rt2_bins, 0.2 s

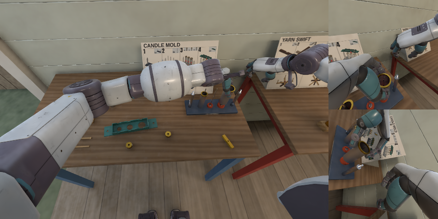R 648 -517 175, 33 -33 -88, 70 71 0, 45, tips 21 25 153, 30 90 155, 6 91 154. L 588 -353 149, -14 -49 -86, -96 26 1, 37, tips 22 -28 153, 34 -85 155, 9 -86 154. Base. Head -3 55. Camera 104 -4 694, 57 -3 -82, -5 -100 0

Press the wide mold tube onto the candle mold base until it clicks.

0 128 128 128 128 128 128 159 128 128 128 128 128 128 128 128 128 128 128 117 128 128 128 206 128 128 128 128 128 128 128 128 128 128 128 128 128 128
